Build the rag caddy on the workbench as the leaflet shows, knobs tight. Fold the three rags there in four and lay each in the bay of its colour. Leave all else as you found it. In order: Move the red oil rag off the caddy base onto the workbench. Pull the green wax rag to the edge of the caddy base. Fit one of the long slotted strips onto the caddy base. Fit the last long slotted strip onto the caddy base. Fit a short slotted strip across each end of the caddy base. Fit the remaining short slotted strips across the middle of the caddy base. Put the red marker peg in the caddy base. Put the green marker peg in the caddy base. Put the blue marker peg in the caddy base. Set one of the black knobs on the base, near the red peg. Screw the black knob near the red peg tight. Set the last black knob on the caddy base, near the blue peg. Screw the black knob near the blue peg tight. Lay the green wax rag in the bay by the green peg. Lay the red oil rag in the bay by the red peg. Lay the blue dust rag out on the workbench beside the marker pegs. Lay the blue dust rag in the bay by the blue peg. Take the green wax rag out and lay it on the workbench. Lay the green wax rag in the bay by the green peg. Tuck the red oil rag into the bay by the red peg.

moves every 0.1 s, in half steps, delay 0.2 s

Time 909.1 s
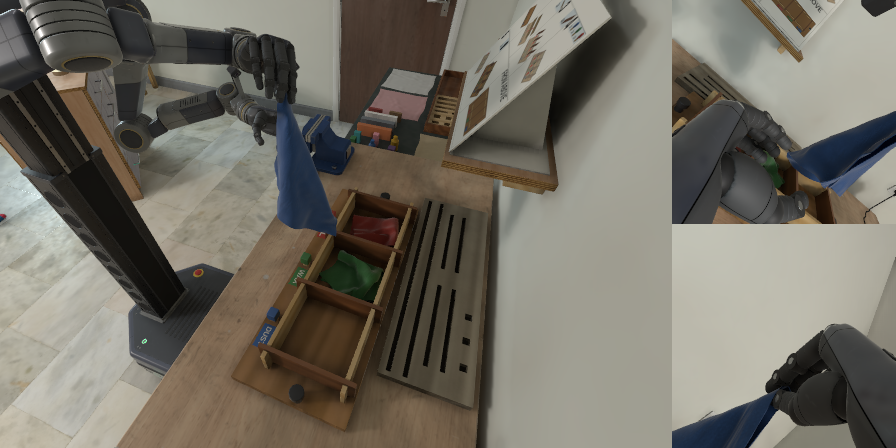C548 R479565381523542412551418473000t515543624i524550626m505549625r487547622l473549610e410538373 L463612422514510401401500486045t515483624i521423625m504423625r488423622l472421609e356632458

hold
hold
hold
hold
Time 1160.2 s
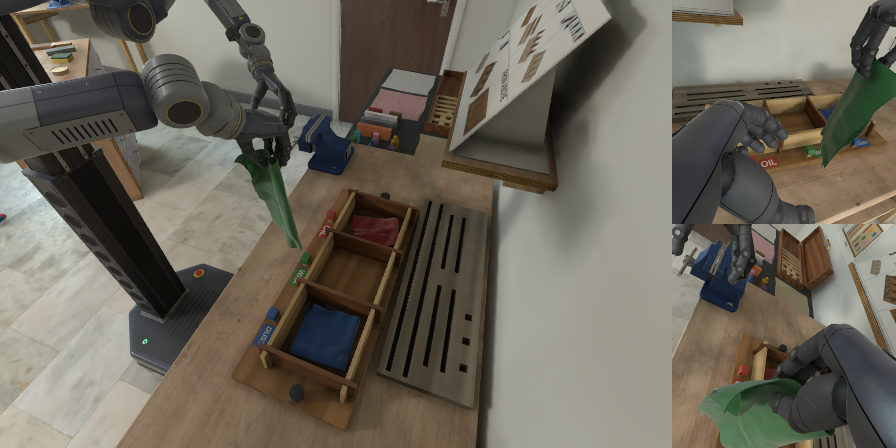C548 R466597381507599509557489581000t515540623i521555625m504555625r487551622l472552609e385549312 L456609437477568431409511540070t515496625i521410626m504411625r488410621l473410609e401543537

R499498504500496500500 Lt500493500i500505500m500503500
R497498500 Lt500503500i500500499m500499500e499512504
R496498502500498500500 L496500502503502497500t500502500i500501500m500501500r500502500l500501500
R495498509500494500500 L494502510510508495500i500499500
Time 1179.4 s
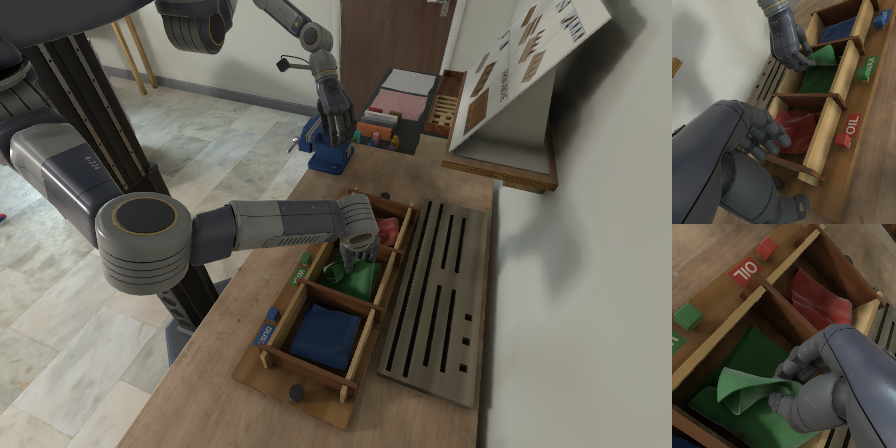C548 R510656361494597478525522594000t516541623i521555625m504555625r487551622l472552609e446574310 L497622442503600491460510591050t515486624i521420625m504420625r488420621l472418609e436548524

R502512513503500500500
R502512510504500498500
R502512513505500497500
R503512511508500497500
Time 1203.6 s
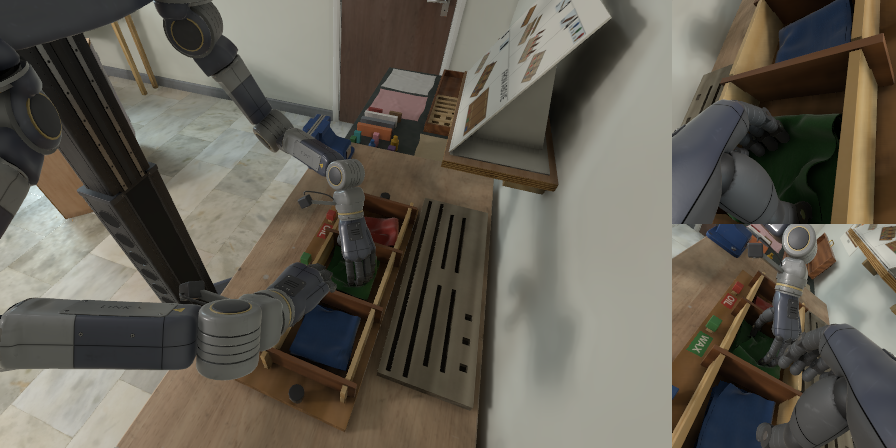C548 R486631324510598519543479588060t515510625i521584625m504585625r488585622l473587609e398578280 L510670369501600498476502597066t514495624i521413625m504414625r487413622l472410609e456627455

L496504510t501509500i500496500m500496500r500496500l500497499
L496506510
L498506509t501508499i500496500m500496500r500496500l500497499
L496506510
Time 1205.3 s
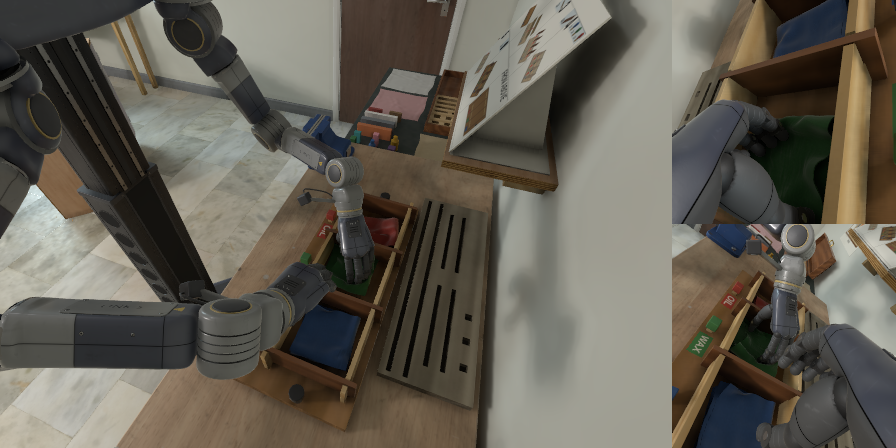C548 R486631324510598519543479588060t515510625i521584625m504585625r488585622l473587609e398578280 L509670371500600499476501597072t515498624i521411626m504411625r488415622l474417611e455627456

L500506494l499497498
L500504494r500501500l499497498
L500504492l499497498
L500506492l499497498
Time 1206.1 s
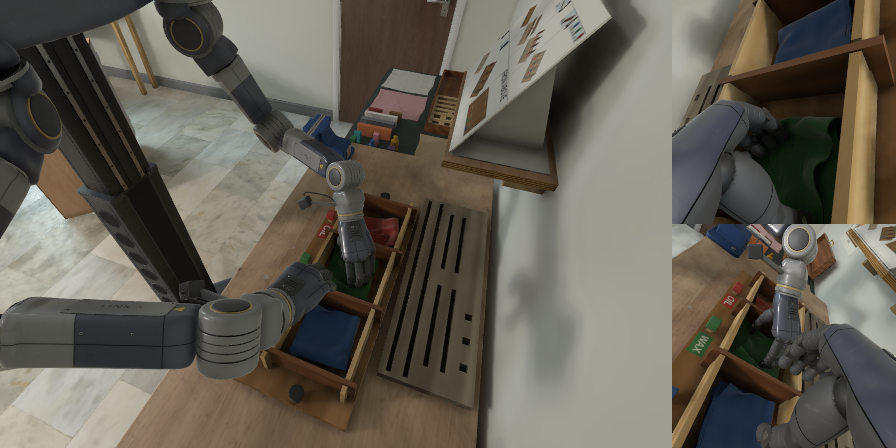C548 R486631324510598519543479588060t515510625i521584625m504585625r488585622l473587609e398578280 L510670368500600499476501597073t514500624i521412626m504412625r488416622l474418611e457626454

L498506493l499496498
L498506493497500500500l499496498
L500504494l499496498
L498504496t501496500l499497498
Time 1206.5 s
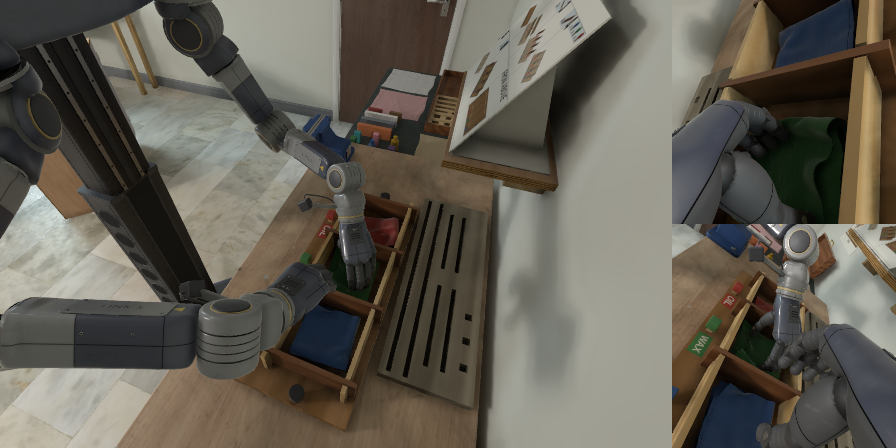C548 R486631324510598519543479588060t515510625i521584625m504585625r488585622l473587609e398578280 L510670366500600499476501597074t514501624i521412626m504412625r488416622l474418611e458626453

Ll499497498
Ll499497498
Ll499496498
Ll499496498
Ll499496498
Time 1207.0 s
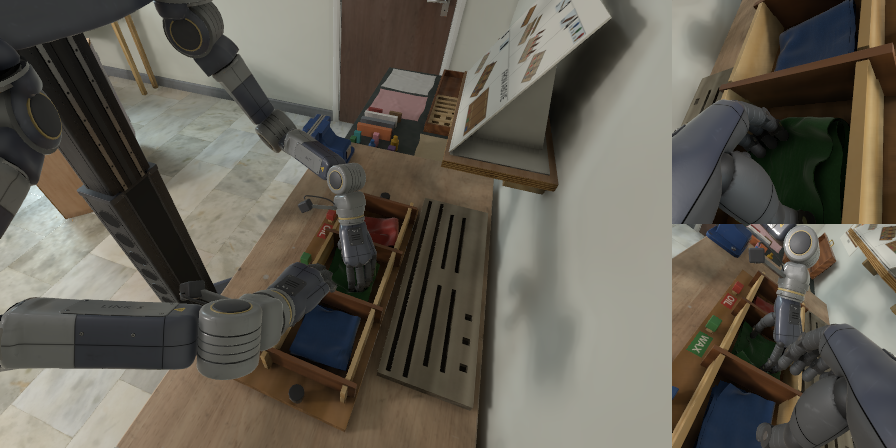C548 R486631324510598519543479588060t515510625i521584625m504585625r488585622l473587609e398578280 L510670366500600498476502597074t514501624i521412626m504412625r488416622l473418611e459626453

L499498501l499496498
L499492501
L500484500l499497498
L499476501t500498500r500501500l499497498
L497474503t500502500i500495500m500495500r500490500l499490497
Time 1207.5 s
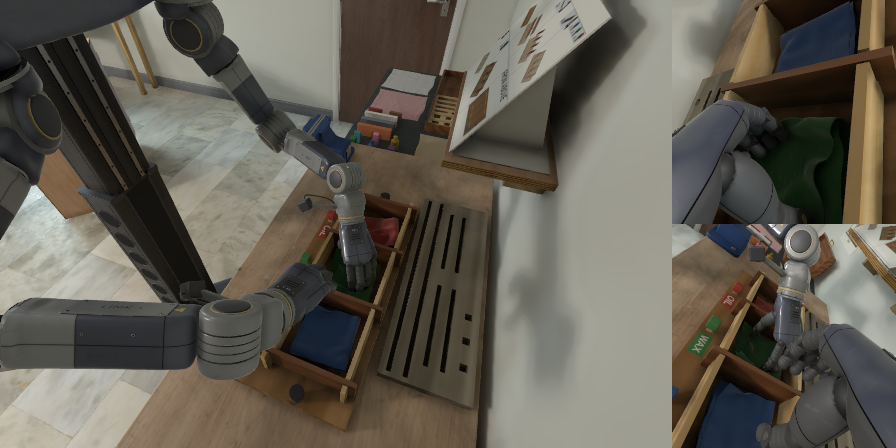C548 R486632324510598519543479588060t515510625i521584625m504585625r488585622l473587609e398578280 L510669365500600498476502597071t515498624i521411626m504412625r488416622l473418611e459626453

L500474503t500502500i500496500m500496500r500491500l499489497
L501474501m500497500
L500476500t500499500i500501500m500501500r500499500
L500476500m500501500
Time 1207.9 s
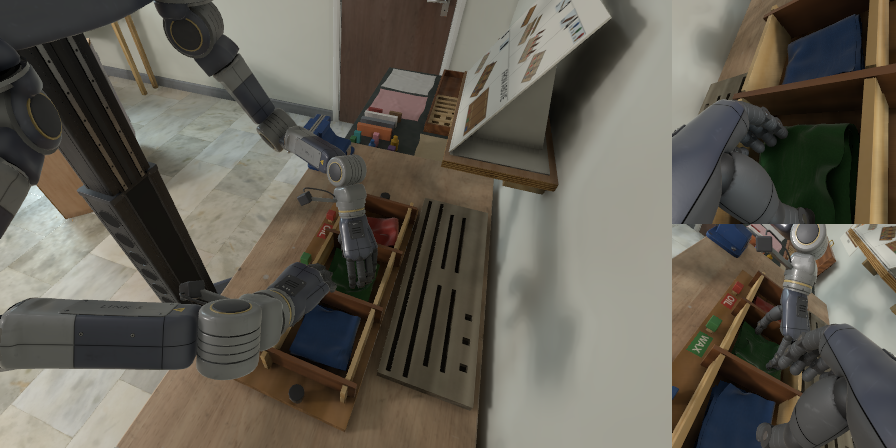C548 R486631324510598519543479588060t515510625i521584625m504585625r488585622l473587609e397578280 L510664366500600498476502597076t515499624i521408626m504408625r488408622l473410609e459625453

L501476501t500498500i500502500m500502500r500502500l500501500
L504476501t500494501i500501500l500501500
L503476500t500498500i500502500
L501482501t500496500i500501500m500501500
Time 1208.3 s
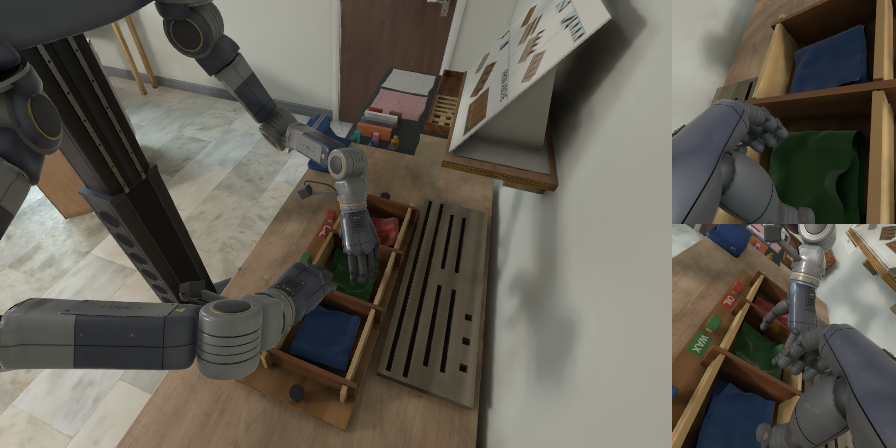C548 R486632324510598519543479588060t515510625i521584625m504585625r488585622l473587609e397578280 L511658365500600498476502597071t515496624i521409626m504410625r488409622l472409608e462624453

L500488503t500493500i500503500m500502500
Lt500502500i500501500m500501500
L499496501t500504500
L499498501i500499500
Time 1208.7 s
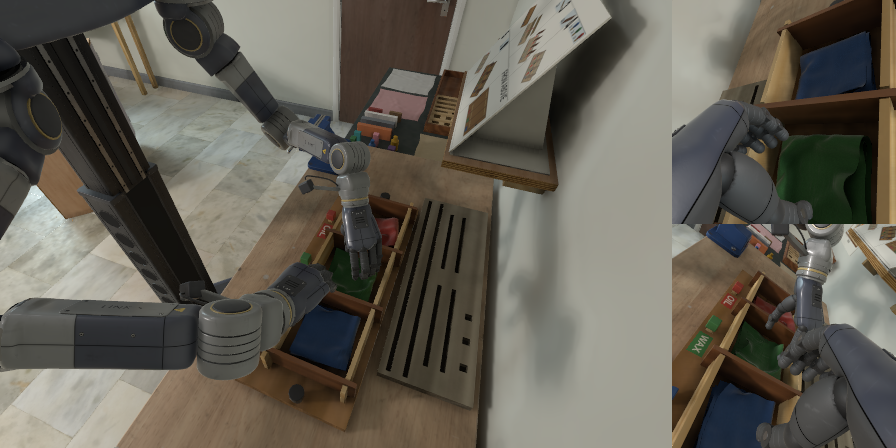C548 R486632324510598519543479588060t515510625i521584625m504585625r488585622l473587609e397578280 L511656365500600498476502597064t515491625i521412626m504411625r488410622l472408608e463623453

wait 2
L499498504
L500492508
L501482514
L503472521
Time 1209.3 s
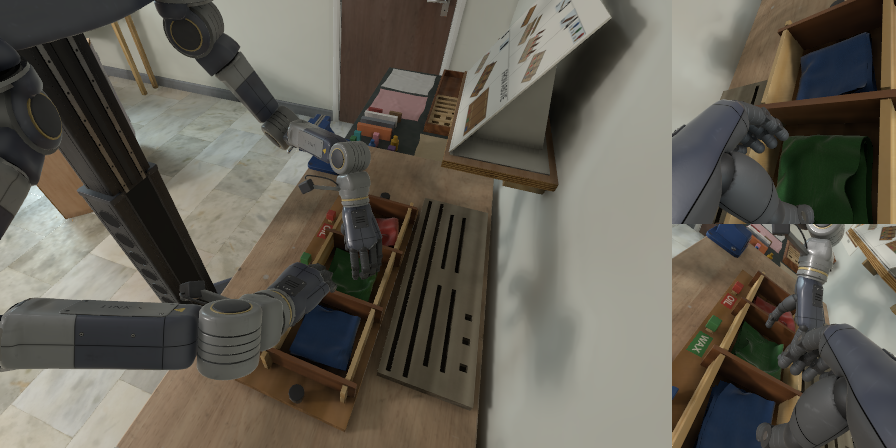C548 R486632324510598519543479588060t515510625i521584625m504585625r488585622l473587609e397578280 L511655365500600498476502597069t515496625i521411626m504411625r488410622l472408608e463623453

L506468527
L506468532500498500500
L506468535
L508474536
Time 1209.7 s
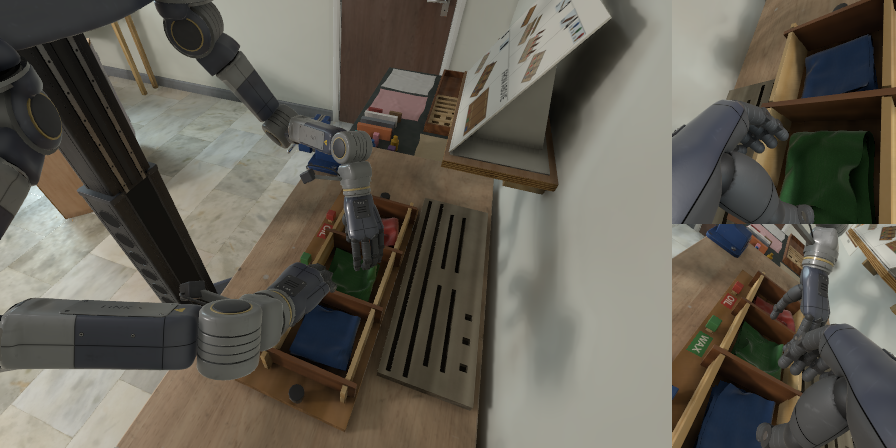C548 R486632324510598519543479588060t515510625i521584625m504585625r488585622l473587609e397578280 L513649370501600498476503597069t515496625i521411626m504411625r488410622l472408608e463622455

L508480539500498500500
L508488542
L507492544499498499500
L508494545499496499500
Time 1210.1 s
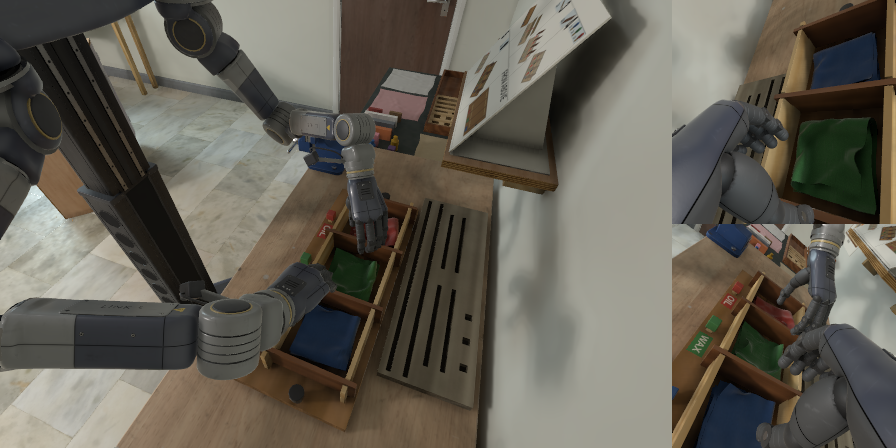C548 R486632324510598519543479588060t515510625i521584625m504585625r488585622l473587609e397578280 L515644378501600497474503597069t515496625i521411626m504411625r488410622l472408608e462623459

L508494545500496500500
L508496545500496500500
L508496545
L508494545499498501500
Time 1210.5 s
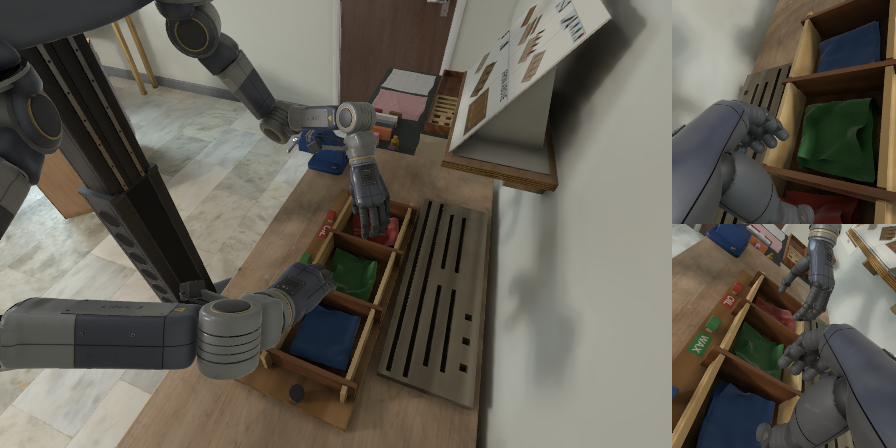C548 R486631324510598519543479588060t515510625i521584625m504585625r488585622l473587609e397578280 L517643387501600497472504596069t515496625i521411626m504411625r488410622l472408608e459624462

L507494544499496501500
L506496535
L503498524
L501498511
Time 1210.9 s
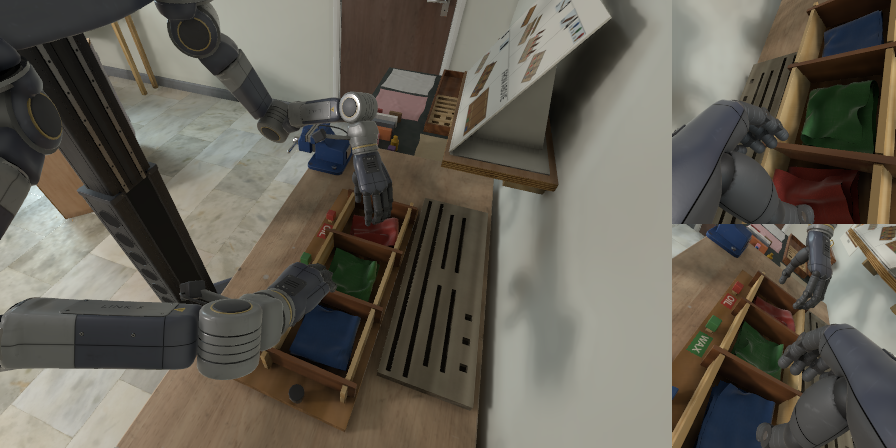C548 R486632324510598519543479588060t515510625i521584625m504585625r488585622l473587609e398578280 L519642396501600496469504595069t515496625i521411626m504411625r488410622l472408608e457625465

L499498504
hold
hold
L500506503500498500500t500498500m500501500r500501500l500501501
L503514508t500493500i500502500m500502500r500503500l500502501
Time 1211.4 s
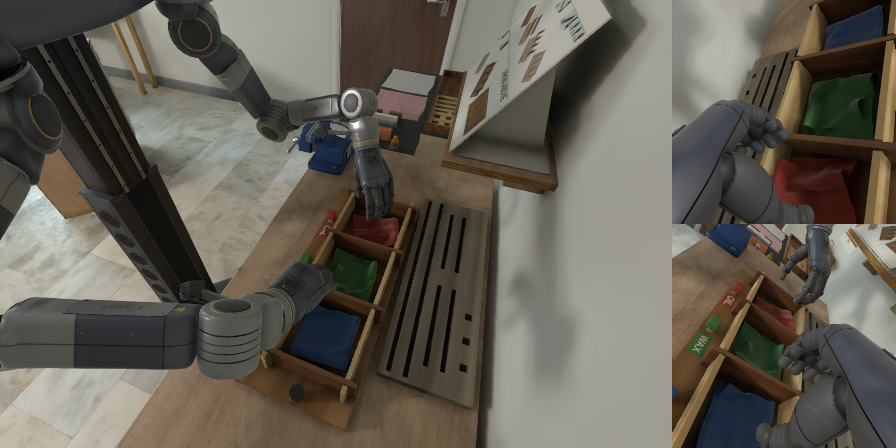C548 R486632324510598519543479588060t515510625i521584625m504585625r488585622l473587609e398578280 L519642398501600496469504595069t515496625i521411626m504411625r488410622l472408608e456625465

L506520511501498499500t500498500i500501500m500501500
L508524512t500492500i500504500m500503500r500503500l500503501
L509528514501498501500t500499500i500499500m500501500
L509528514501496501500t500494500i500502500m500502500r500502500l500502500
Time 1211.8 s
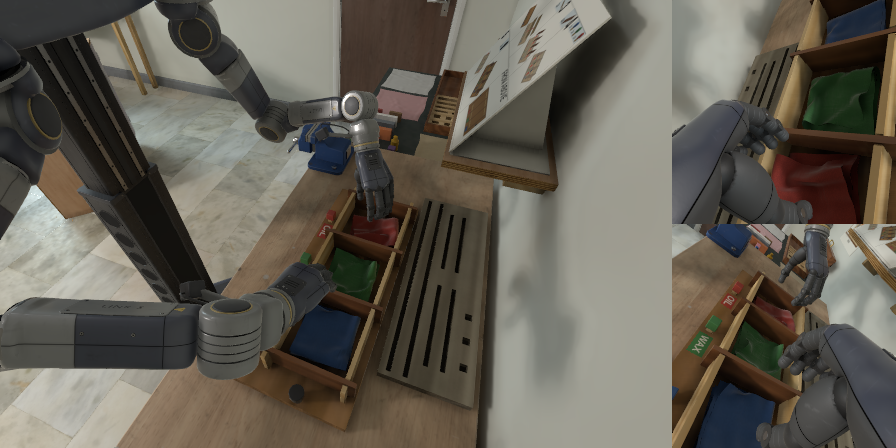C548 R486631324510598519543479588060t515510625i521584625m504585625r488585622l473587609e398578280 L520645400501600496468504595064t515491625i521412626m504412625r488412622l472410609e455626466

L508528512t500503500i500502500
L506528511t500503500m500502500
L503530508500498500500t500503500
L502530507
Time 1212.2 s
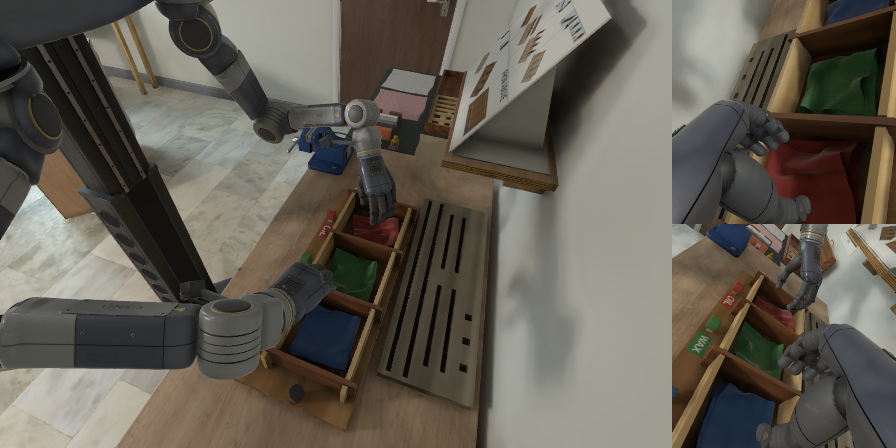C548 R486632324510598519543479588060t515510625i521584625m504585625r488585622l473587609e398578280 L523652402501600497466503594059t515489625i521415626m504415625r488414622l472413609e453627466

L500530503
L499532501
L499532501
L497530503
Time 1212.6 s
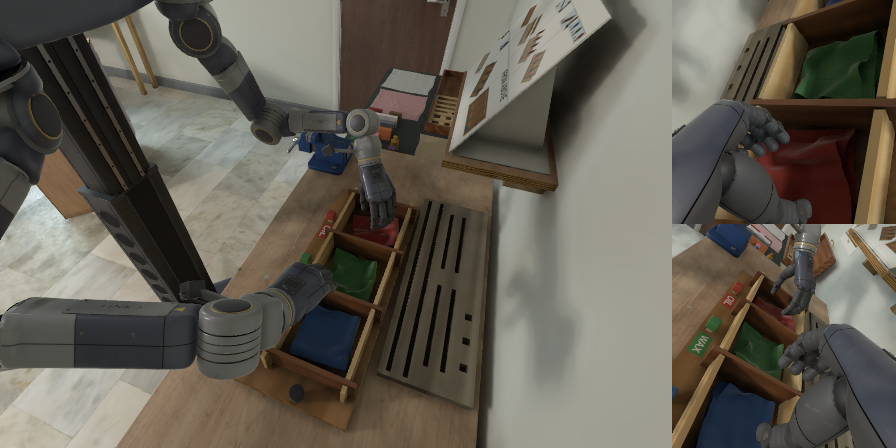C548 R486631324510598519543479588060t515510625i521584625m504585625r488585622l473587609e398578280 L523659403500600497465503594060t515490625i521415626m504416625r488414622l472413609e451628465

L499530501
L499530501
L497524500
L496516502
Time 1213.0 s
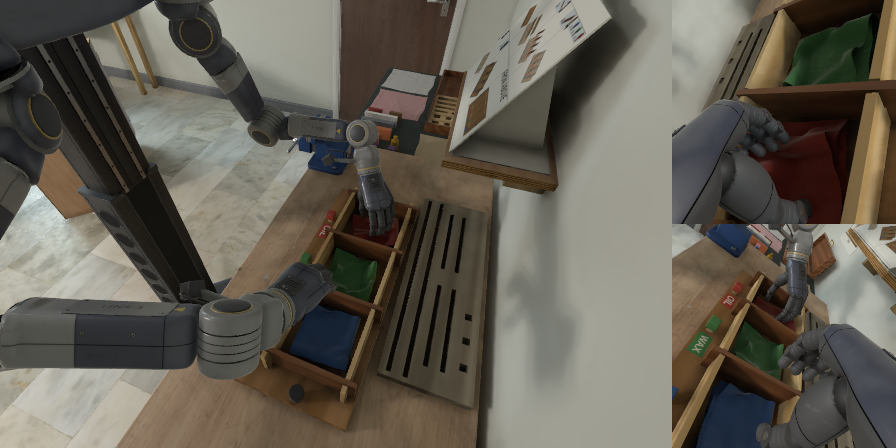C548 R486631324510598519543479588060t515510625i521584625m504585625r488585622l473587609e398578280 L524666403500600497465503594060t515490625i521415626m504416625r488414622l472413609e449629464

L499506501
hold
L499500501
hold
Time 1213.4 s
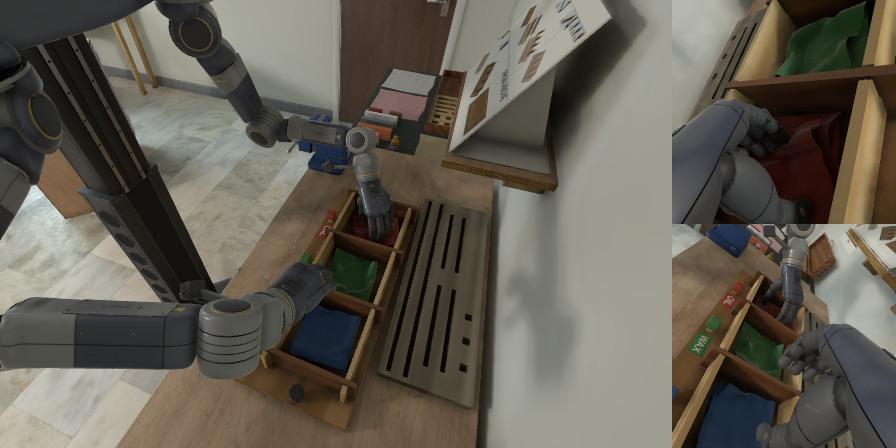C548 R486631324510598519543479588060t515510625i521584625m504585625r488585622l473587609e398578280 L523669403501600497466503594060t515491625i521415626m504416625r488415622l472413609e449629464

hold
hold
Lr499501500
L497500500
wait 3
L499504501r501500500
L499506501t500500499
Lr501499500
hold
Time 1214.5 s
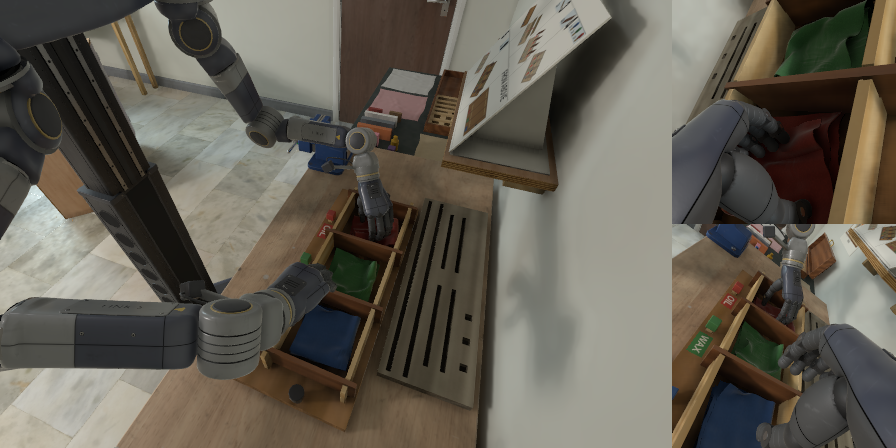C548 R486631324510598519543479588060t515510625i521584625m504585625r488585622l473587609e398578280 L523670403501600497465503594060t515491625i521415626m504416625r488416622l472413609e449629464

Lr500499500
hold
Lt501499501
hold
L499504501m500499500r499500500
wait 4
L497504503
Lt500498500m500501500
hold
Lm499500500
Lm500499500
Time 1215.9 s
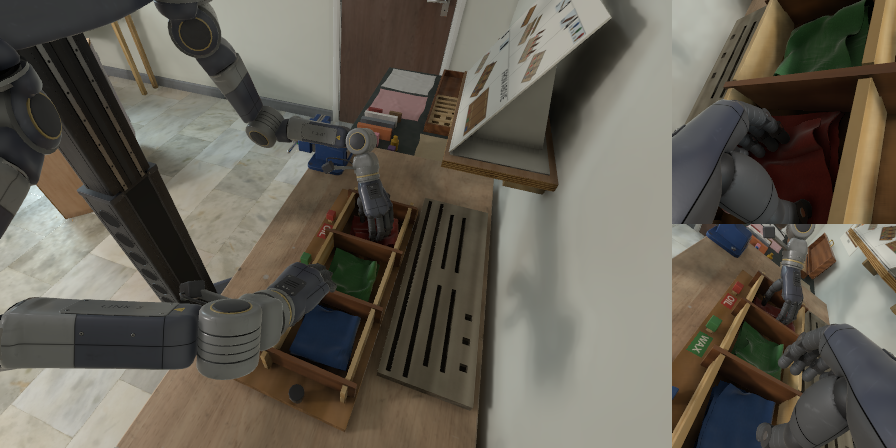C548 R486631324510598519543479588060t515510625i521584625m504585625r488585622l473587609e398578280 L523670403501600498465502594060t515491624i521415626m504416625r487415622l472413609e449629464

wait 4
L497502503500502500500
L496504504500504500500
L495504506499504499500t501499501
L493504507499504499500
L493504507500504500500t501501500
L493506507500506500500
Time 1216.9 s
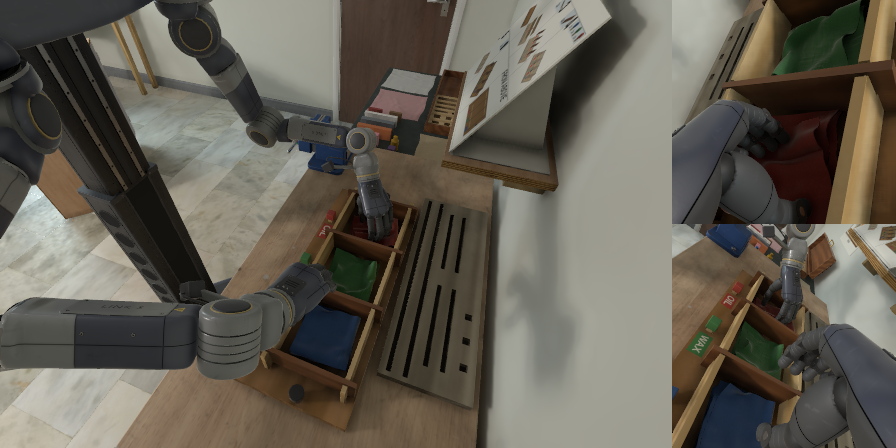C548 R486632324510598519543479588060t515510625i521584625m504585625r488585622l473587609e398578280 L523670404501600498468502595058t515489625i521415626m504415625r487415622l472413609e448629464

L493506507500506500500t501503500
L493504507500504500500t501504500
L493504507499504501500t501505500
L493504507499506501500
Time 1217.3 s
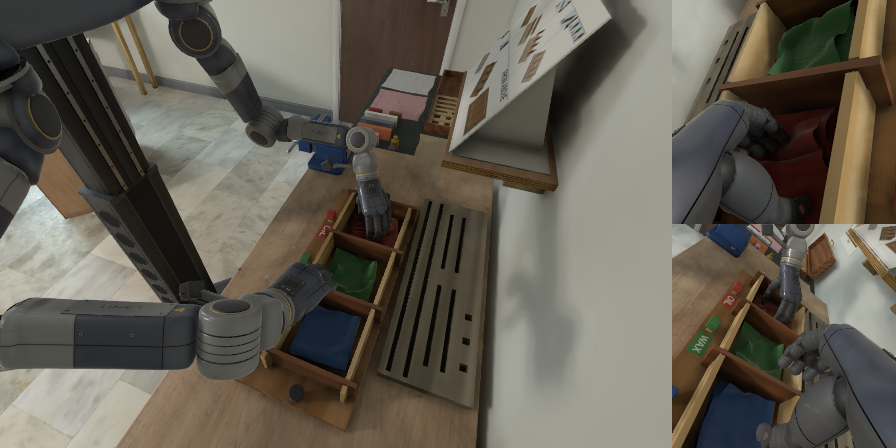C548 R486632324510598519543479588060t515510625i521584625m504585625r488585622l473587609e398578280 L522670405501600498471502596057t515488624i521415626m504415625r487415622l472413609e448629464

L493504507500506500500t501505500
L493504507
L495504506500502500500t500504500
hold
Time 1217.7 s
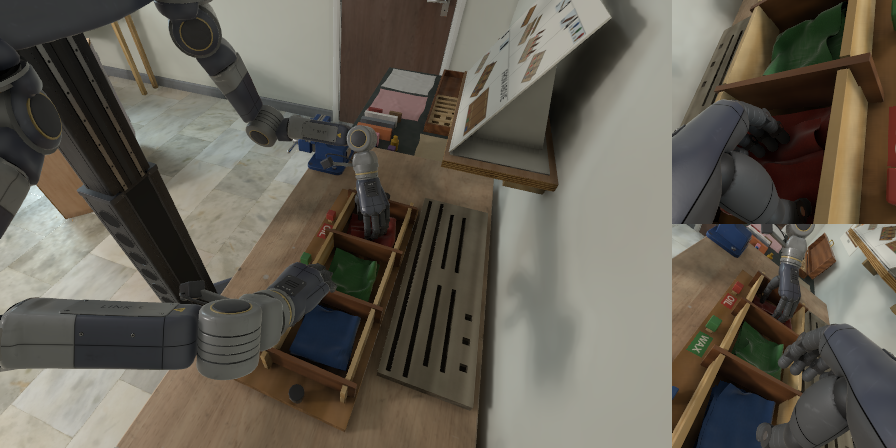C548 R486632324510598519543479588060t515510625i521584625m504585625r488585622l473587609e398578280 L521670405501600498474502597060t515490624i521415626m504415625r487415622l472413609e449629465

Lm500501500
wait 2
L499496504
L499486504
L499474504499502499500
